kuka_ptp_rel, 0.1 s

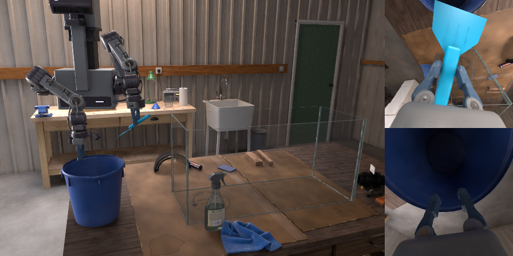R joints 109 -13 55 86 52 -21 -80, 348 35 311, 1 0 -100, 100 1 1, 34. L joints 157 -15 -26 121 -24 -38 -108, 346 292 472, 3 9 -100, -97 24 -1, 26. Torso joints 773. Base. Camera 1717 450 805, -96 7 -26, 7 100 1

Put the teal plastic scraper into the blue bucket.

R: PTP_REL {A1 2.01, A2 4.25, A3 -0.33, A4 3.70, A5 0.11, A6 0.03, A7 -1.29}
L: PTP_REL {A1 1.11, A2 -0.48, A3 5.33, A4 0.59, A5 2.62, A6 0.65, A7 2.43}
L: GRIP(0.1)
